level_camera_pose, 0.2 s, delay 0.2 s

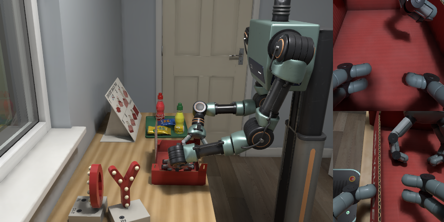R 135 682 1365, -14 72 -68, -99 -17 3, 33, tips 0 -25 128, 12 25 131, -12 25 131. L 60 721 1310, 6 64 76, 99 4 -10, 47, tips 0 32 130, 12 -30 130, -12 -35 131. Base. Camera 1485, 0 32 95, 100 -1 0
R534671591486572432401483503033t500500500i500500500m500500500 L515680578506564576599504490047t500500500i500500500m500500500 B500500500

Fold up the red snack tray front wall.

R531672591487573433401486504029t500504501 L516684578509564576599499489050i500501501m500494507
